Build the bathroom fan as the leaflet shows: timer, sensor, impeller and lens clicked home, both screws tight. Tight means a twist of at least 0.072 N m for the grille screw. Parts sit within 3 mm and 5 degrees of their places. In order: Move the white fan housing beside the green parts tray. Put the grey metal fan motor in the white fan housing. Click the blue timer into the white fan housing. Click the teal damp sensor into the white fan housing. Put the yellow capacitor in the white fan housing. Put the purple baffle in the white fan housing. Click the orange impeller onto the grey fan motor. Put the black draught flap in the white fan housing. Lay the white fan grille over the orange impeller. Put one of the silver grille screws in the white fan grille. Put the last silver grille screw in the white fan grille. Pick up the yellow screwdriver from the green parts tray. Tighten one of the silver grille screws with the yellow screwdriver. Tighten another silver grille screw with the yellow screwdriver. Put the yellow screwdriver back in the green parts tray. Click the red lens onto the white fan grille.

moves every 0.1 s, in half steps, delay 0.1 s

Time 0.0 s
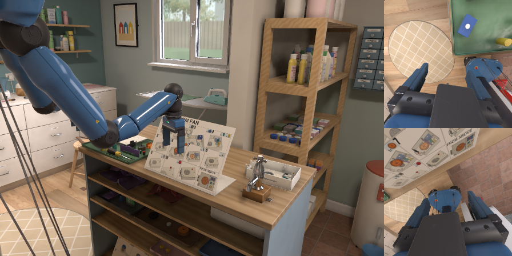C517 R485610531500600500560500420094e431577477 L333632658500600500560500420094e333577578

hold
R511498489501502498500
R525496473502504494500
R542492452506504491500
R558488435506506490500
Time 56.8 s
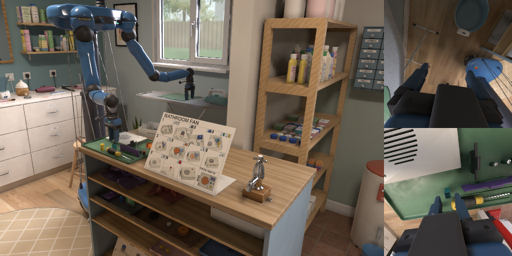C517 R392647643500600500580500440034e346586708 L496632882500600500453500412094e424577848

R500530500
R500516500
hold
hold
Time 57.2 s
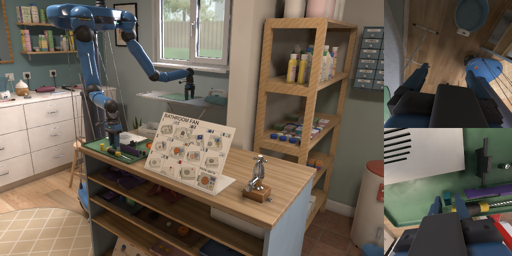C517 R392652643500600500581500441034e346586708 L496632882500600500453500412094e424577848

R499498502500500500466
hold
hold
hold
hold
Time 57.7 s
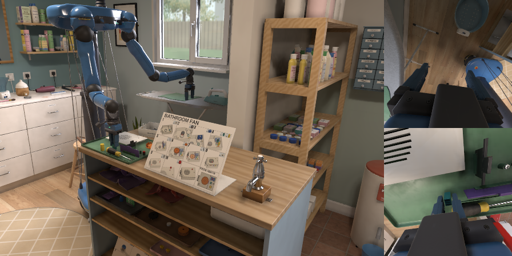C517 R392652643500600500581500441015e346586708 L496632882500600500453500412094e424577848

hold
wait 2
R498476499
R500450500
R509428510
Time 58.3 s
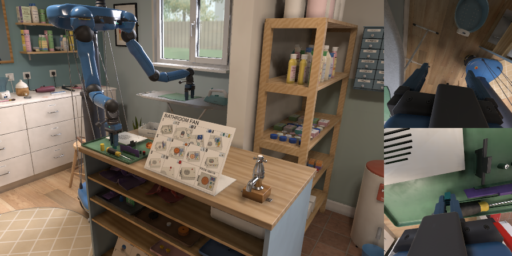C517 R392649643500600500581500441015e346586709 L496632882500600500453500412094e424577848

R522422526500498500500
R545448550500494500500
R565480571502490501500
R574496579502490501500
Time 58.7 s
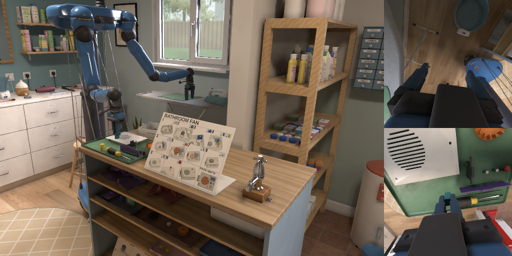C517 R399636651500600500582500443015e348587712 L496632882500600500453500412094e424577848

R576500579500490500500
R574500581501490498500
R572500580501490498500
R574500581501490498500
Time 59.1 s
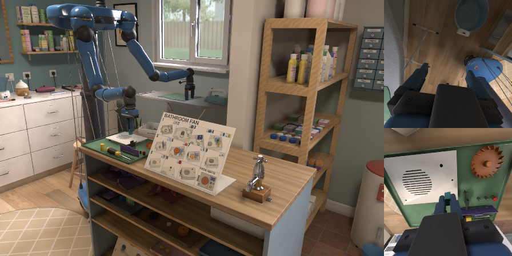C517 R416636669500600500586500450015e352587716 L496632882500600500453500412094e424577848

R574500581500490500500
R574500581502490501500
R574498579503490499500
R574498581501490498500
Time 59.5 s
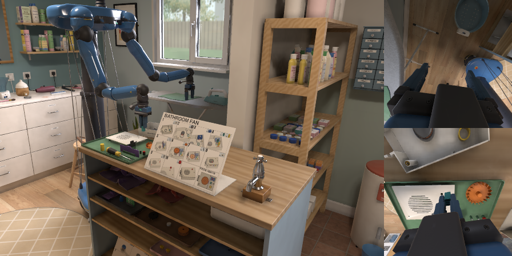C517 R432636686499600500590500456015e361584719 L496632882500600500453500412094e424577848

R572498580501488498500
R572498580501488498500
R571500577500490500500
R565500571500492500500
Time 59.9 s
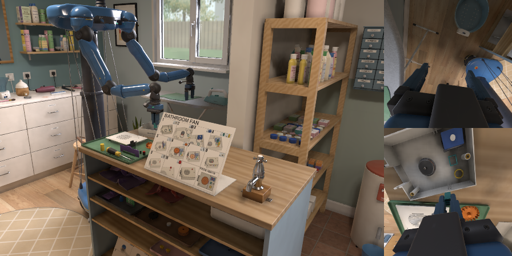C517 R448636704500600500593500464015e372580723 L496632882500600500453500412094e424577848

R553500557501494498500
R535506537501496498500
R516514519
R506512507
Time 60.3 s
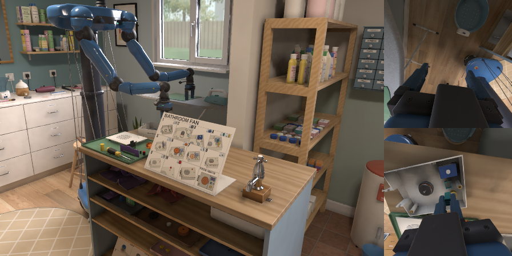C517 R459637715500600499595500468015e379576726 L496632882500600500453500412094e424577848

R502506501
R501502498500498500500
R498502499
hold
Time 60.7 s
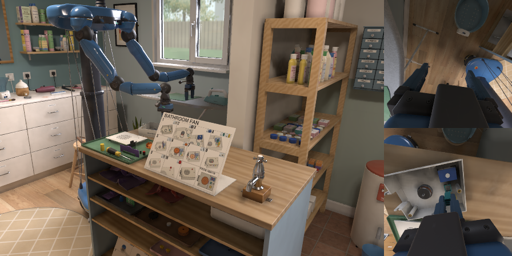C517 R459639715500600500595500469015e380576726 L496632882500600500453500412094e424577848

R500500500
hold
hold
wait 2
R500516500
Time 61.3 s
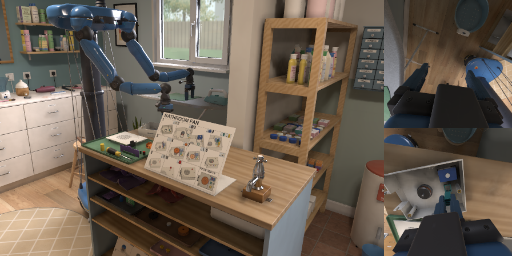C517 R459639715500600500595500469015e380575726 L496632882500600500453500412094e424577848

R500536500
R500544500
R500540500501502498500
R500532500
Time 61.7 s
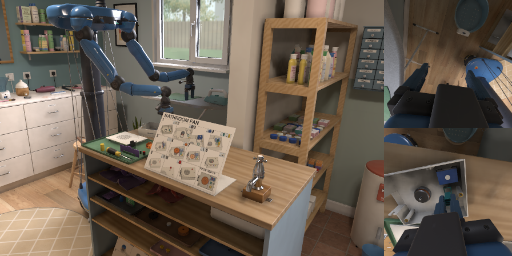C517 R459646715500600500595500469015e381575726 L496632882500600500453500412094e424577848

R498522499
R497518501
R500520500
R500512500
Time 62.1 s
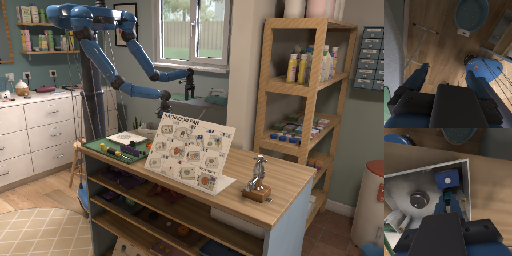C517 R459652715500600500595500468015e382574725 L496632882500600500453500412094e424577848

hold
hold
R500514500
R500520500
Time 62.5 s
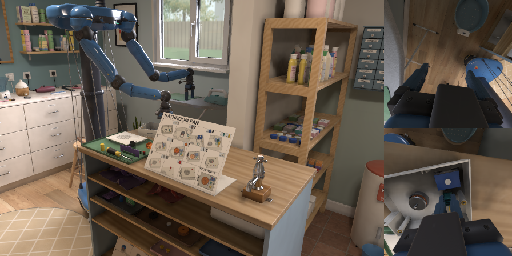C517 R459652715501600500595499468015e382574725 L496632882500600500453500412094e424577848

R498526499
R499530497
hold
hold
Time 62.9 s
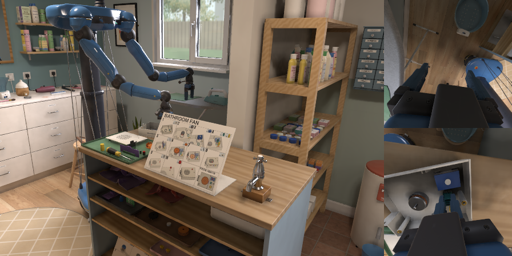C517 R459652715501600500595499468015e383573725 L495631882500600500453500412094e424577848

R498520499
R498508499
R500502500
R500496500
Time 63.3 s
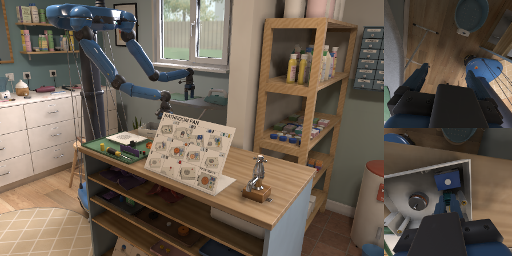C517 R459652715501600500595499468015e382574725 L496632882500600500453500411094e424577848

hold
R498494499
hold
hold
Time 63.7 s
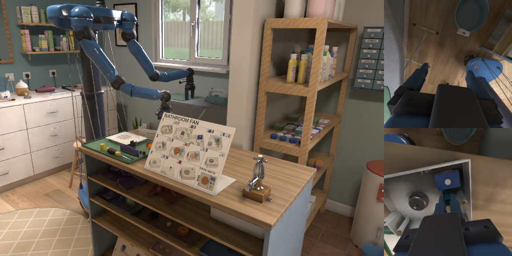C517 R459652715501600500595499468015e381574725 L496632882500600500453500411094e424577848

hold
R500500500
R500502500501498503510
R500500500502498501507
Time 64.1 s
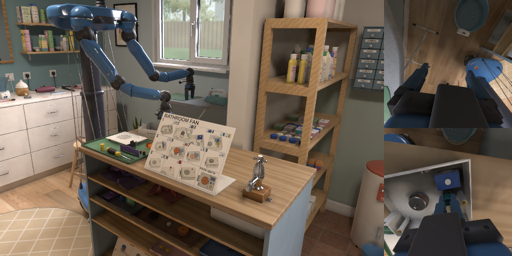C517 R459652715500600500595500468015e382574725 L496632882500600500453500412094e424577848

R499500502500500500500
hold
hold
hold
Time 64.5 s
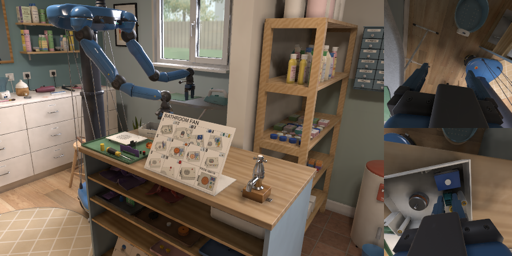C517 R459652715500600500595500468022e382574725 L496632882500600500453500412094e424577848

R498494499
R498472499
R497448497
R484432485500502500500
